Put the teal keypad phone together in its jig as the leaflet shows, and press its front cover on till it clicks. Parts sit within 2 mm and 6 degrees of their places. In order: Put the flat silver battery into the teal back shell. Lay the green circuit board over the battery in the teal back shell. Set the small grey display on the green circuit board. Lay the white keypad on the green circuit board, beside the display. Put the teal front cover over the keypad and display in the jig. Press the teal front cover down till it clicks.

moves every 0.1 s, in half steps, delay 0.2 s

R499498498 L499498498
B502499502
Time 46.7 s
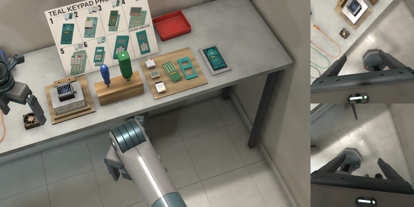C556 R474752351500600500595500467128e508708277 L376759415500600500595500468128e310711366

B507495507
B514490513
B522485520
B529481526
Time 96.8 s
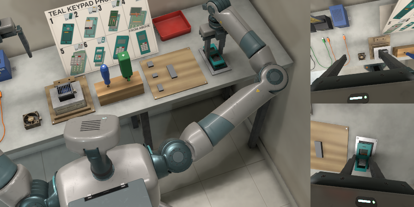C556 R546814522500600500595500531050e586772452 L351759478500600500595500531128e328711398

R499498498
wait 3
R498500499
R498502499
R498506499
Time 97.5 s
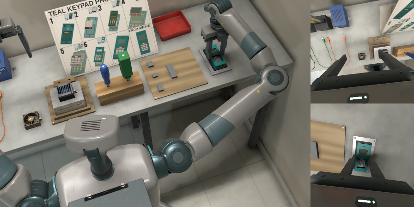C556 R546815522500600500595500531050e586772451 L351759478500600500595500531128e328711398

R499506498
R499506496
R499506496
R499506496
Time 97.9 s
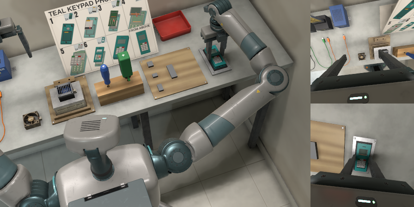C556 R546816522500600500595500531050e587773451 L351759478500600500595500531128e328711398

hold
hold
R499498498
hold
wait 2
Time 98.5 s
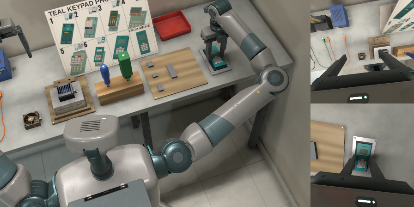C556 R546816522500600500595500531050e587773451 L351759478500600500595500531128e328711398

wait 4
R499498498500500500510
R499498498500500500507
hold
R497490497
R497478497
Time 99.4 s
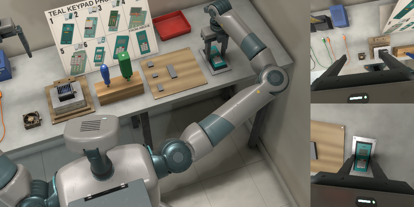C556 R546817522500600500595500531057e587773451 L351759478500600500595500531128e328711398

R497476497
hold
R499492498
hold
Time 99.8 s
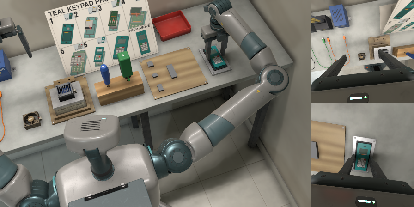C556 R546814522500600500595500531057e586772452 L351759478500600500595500531128e328711398

R499498498500500500482
hold
hold
R499498498
